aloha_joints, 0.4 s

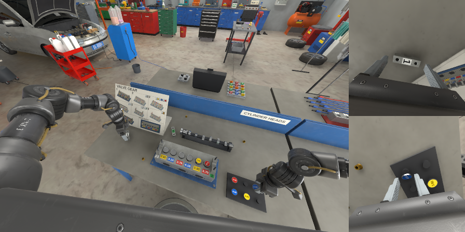R joints 73 65 -122 121 -52 -28 71, 300 -413 39, -1 -2 -100, -92 39 0, 40. L joints 82 39 -123 74 -51 3 60, 544 398 40, 0 0 -100, 93 37 0, 96. Torso joints 910. Base. Camera 127 8 737, 66 7 -75, 11 -99 0
[1.428, 0.680, -2.147, 1.300, -0.899, 0.061, 1.049, 0.88, 1.278, 1.140, -2.122, 2.105, -0.901, -0.495, 1.236, 0.36, 0.910, 0.000, 0.000, 0.000]

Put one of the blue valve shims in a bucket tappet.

[1.428, 0.679, -2.147, 1.300, -0.899, 0.060, 1.050, 0.88, 1.268, 1.142, -2.114, 2.100, -0.896, -0.499, 1.227, 0.36, 0.910, 0.000, 0.000, 0.000]
